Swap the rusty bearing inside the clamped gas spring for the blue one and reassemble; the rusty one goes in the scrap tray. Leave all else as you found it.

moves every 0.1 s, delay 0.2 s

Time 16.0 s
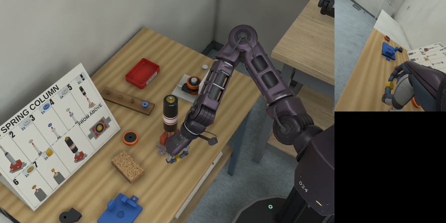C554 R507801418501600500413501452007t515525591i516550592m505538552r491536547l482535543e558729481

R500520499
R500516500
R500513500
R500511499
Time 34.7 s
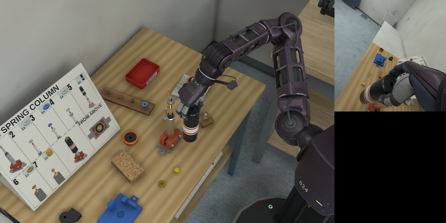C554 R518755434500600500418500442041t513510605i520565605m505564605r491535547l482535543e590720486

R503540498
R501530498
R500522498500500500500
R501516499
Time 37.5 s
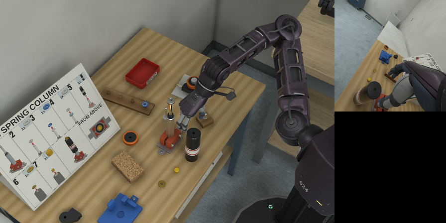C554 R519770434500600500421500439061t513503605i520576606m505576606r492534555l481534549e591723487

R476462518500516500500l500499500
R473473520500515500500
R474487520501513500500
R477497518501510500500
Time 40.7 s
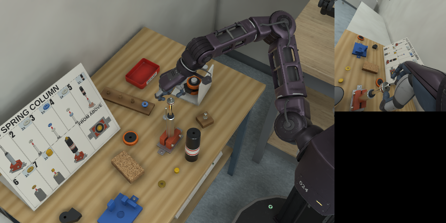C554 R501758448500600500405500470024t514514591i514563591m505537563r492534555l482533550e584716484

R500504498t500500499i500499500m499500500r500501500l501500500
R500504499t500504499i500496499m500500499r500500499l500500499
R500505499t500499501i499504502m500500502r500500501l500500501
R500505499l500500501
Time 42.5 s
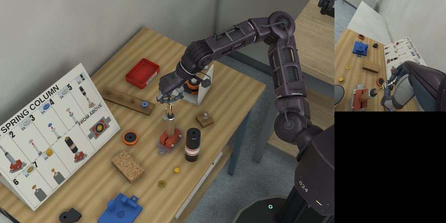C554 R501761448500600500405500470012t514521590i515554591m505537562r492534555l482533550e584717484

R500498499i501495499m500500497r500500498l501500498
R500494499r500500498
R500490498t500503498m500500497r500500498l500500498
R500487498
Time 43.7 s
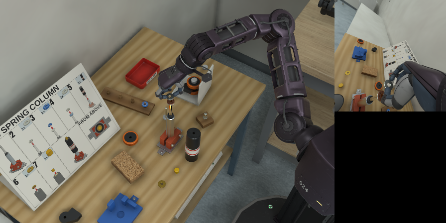C554 R500750443500600500405500470011t515523591i515555592m505537555r492535549l482534544e581712482

R494544458
R494548459
R494548459
R495548459
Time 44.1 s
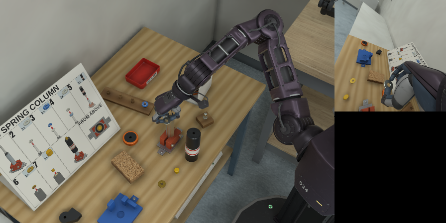C554 R498762426500600501405500470011t515523591i515555592m505537554r492535548l482535543e570710478

R495546460
R495544462
R494542464e457533483
R494542466e461513471
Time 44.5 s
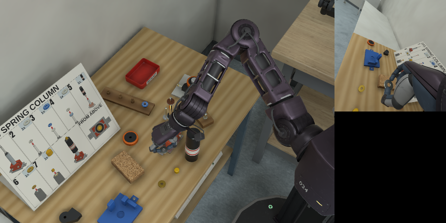C554 R496780411500600501405501470011t515523591i515555592m505537554r492535548l482535543e553717473

R495542467e463500462
R496546468
R497548473
R498546482
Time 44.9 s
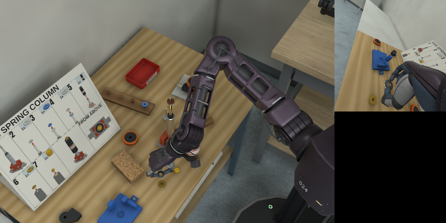C554 R493796398500600500404500470011t515523591i515555592m505537554r492535548l482535543e537724463

R500540490
R501530495
R501521498t499502499i501494497
R501515499
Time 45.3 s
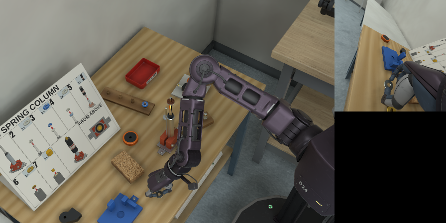C554 R492812391500600500404500470011t515523591i515555592m505537554r492535548l482535543e527730451

R501512500
R501508500
hold
hold
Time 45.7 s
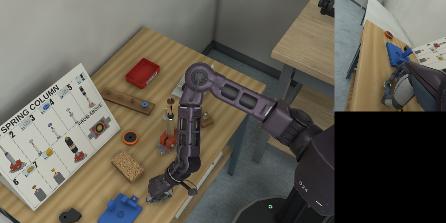C554 R493821390500600500405500470011t515522591i515554592m505537554r492535548l482535543e524734449

hold
Ri500497499
Rt500501500i500499500e500496499
R500499500t500498500i500502500
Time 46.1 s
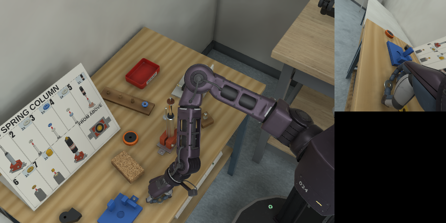C554 R493822390500600500405500470011t514522591i515554592m505537554r492535548l482535543e524734449

Rt500495501i500504500
Rt499491500i499511500m500500502r500500501l500500501
Rt499488501i498515501m500499505r500499504l500500502
Rm500500505r500499503l500499503
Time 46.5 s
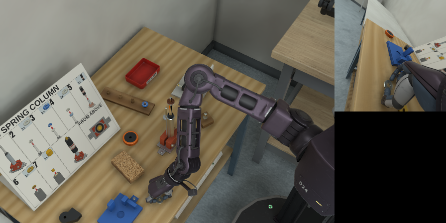C554 R492822390500600500405500470012t514521591i515555592m505537554r492535548l482535543e524733448

Rt499494500m500500505l501498504
Ri499503500r500500502l500498504
Rm500500503l500499503
R501500499
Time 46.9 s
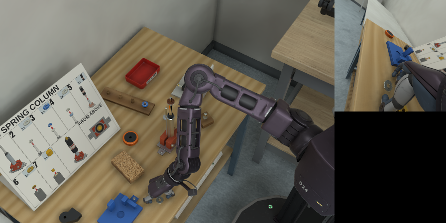C554 R492821390500600500405500470032t513509592i513570593m505537559r492534551l482534547e524733448

Rr500500502e499496496
R501494499
R501482500i500499500
R501469501r500500501
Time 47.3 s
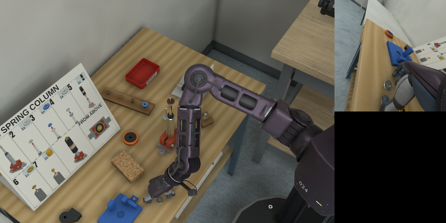C554 R492821390500600500405500470034t513508592i512571593m505537562r492534553l482533549e524733448

R502459505
R502453509
R503450516
R504450523
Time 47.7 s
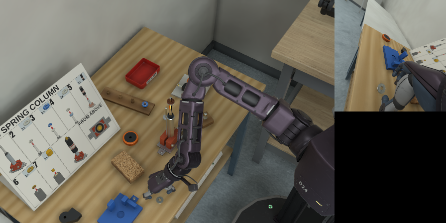C554 R493812391500600500405500470033t513508592i512570593m505537562r492534555l482533550e527726451

R506451530
R507452534
R507453537
R507454538e550465515
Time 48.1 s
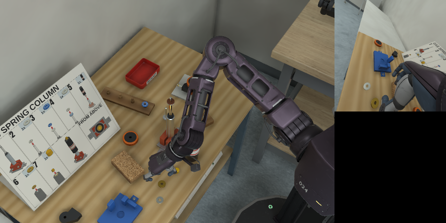C554 R494793399500600500405500470033t513508592i512570593m505537562r492534555l482533550e539718462

R506454538e551465510
R506453538e549473509
R506453538e546486512
R506454539
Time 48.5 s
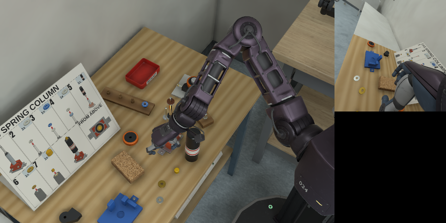C554 R496778411500600499405500470033t513508592i512570593m505537562r492534555l482533550e558707470

R506455538
R507458539
R507466540
R507478540
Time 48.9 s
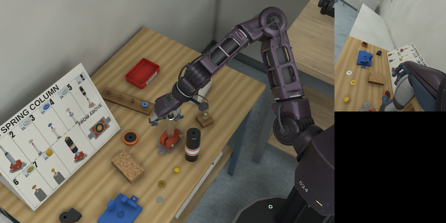C554 R498760426500600499405499470033t513508592i512570593m505537562r492534555l482533550e574704475

R506490536
R504501527
R502508516
R501510507
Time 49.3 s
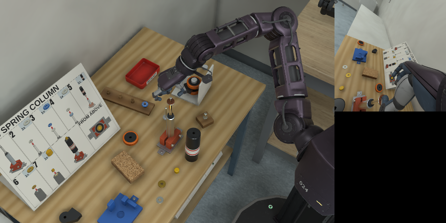C554 R501749442500600499405500470033t513508592i512570593m505537562r492534555l482533550e583709480

hold
hold
R500500498
hold
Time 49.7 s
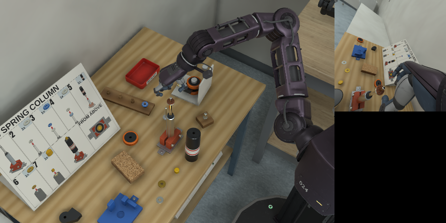C554 R501751448500600500405500470033t513508592i512570593m505537562r492534555l482533550e585711482

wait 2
Rt500500501i500501501
Rt501498505i501505506m499500508
Rt501492511i503511511m499508526
Rt501486511i504515510m499532539
Rt501485506i506512505m501545534
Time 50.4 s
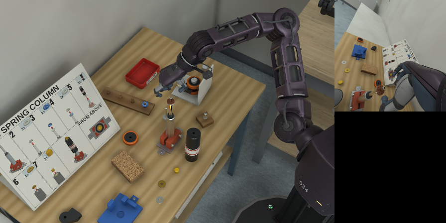C554 R501751448500600500405500470036t513506595i513574597m505536567r492534555l482533550e585711482

Rt500490501i505506501m501544517
Rt499495500m501525503
Rm500512499
hold
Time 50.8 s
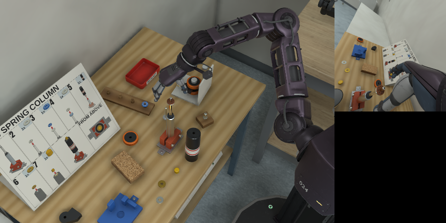C554 R501751448500600500405500470081t514491603i519589604m505582606r492534555l482533550e585711482

Rm500503500
R500501499t500512501i500487501m500488500
R500504500t500513501i500486501m500488500
R501507500t500512501i500488500m500488500
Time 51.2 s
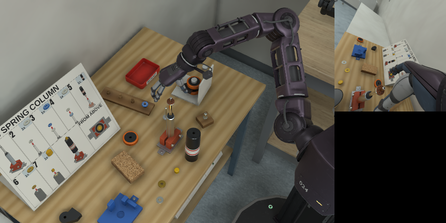C554 R501751448500600500405500470081t513490603i520588604m505589605r492534555l482533550e585711482

R501507499i500490500m500488500
R500507499t500504499i500489500m500488500
R500506499t500503498i500490500m500488500
R500507499t500508499i500495500m500495500
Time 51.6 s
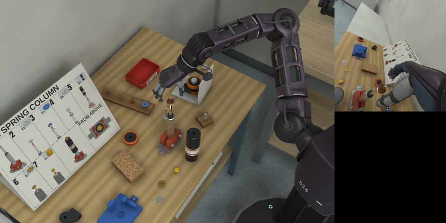C554 R502754448500600500405500470055t513504606i520571606m505572605r492534555l482533550e585711482

R500507499t500511500i500497500m500496500
R500507498t500504500i500497499m500497499
R500507498t500502500i500499500m500499500
R500507499t500502500i500498500m500499500
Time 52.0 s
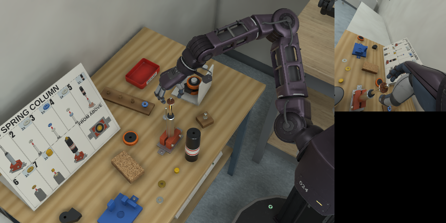C554 R502757448500600500405500470038t513513605i519563606m505563605r492534555l482533550e585712482

R500507499t500507499i500497500m500497500r500500499l500500499
R500506499t500502500i500499500m500499500r499500500l500500501
Rt500501500i500502500m500501500r500500501
hold
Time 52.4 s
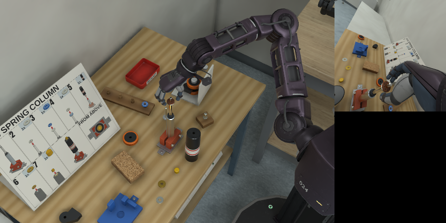C554 R502759448500600500405500470031t513516604i519560605m505561605r492534555l482533549e585713483

hold
hold
Rt500505500i500495500m500495500
hold
Rm500495500
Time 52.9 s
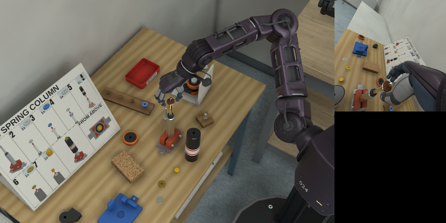C554 R502760448500600500405500470034t513516604i519563605m505562605r492534556l482533550e585713483

Rt500504500i500495500m500495500
Rt500504500i500495500m500495500
Ri500495500m500495500
Rt500499500m501500500
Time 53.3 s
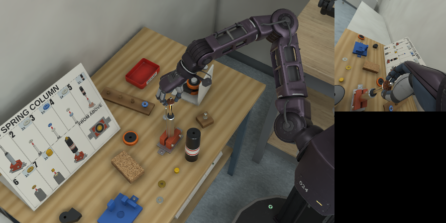C554 R502760448500600500405500470022t513522604i520556605m505556605r492534556l482533550e585713483

Rt500505499i500498499m500498499r500500499l501500499
Rt500510498i500497499m500496498r500500497l501500498
Rt501514496i499496498m499494497
R500496499t501512497i499495499m500495498l501500498
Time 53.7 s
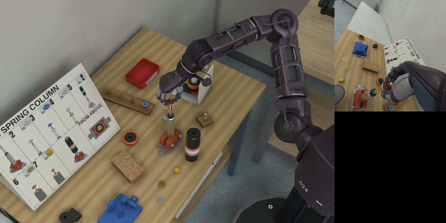C554 R502760448500600500405500470021t513521605i520554606m506555606r492534556l482533550e585713483

R500489499t501512497i499493498m500494498r500500498l500500498
R500483498r500500498
R500479498r500500498l500500498
R499480500
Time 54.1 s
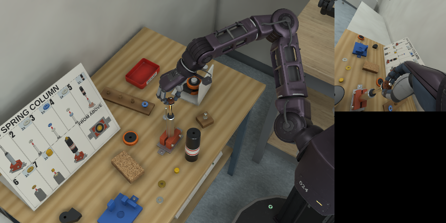C554 R502758448500600500405500470018t513524604i520554605m505554605r492534553l483533548e585713483

R498481504500501500500r499500498l500501498e500495497
R494488512500504500500
R488499523500508501500
R482510535500512501500t502512497r500501498l500501498
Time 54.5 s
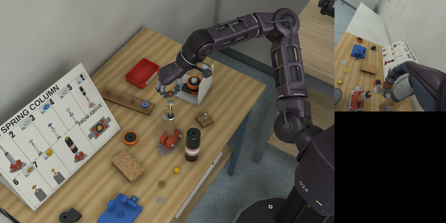C554 R501750450500600500404500471018t513523604i520554605m505554605r492534550l482533545e585711482

R478518545501514501500
R476521550501516501500
R475523552501517501500
R475525552501518502500r500501499l500501499
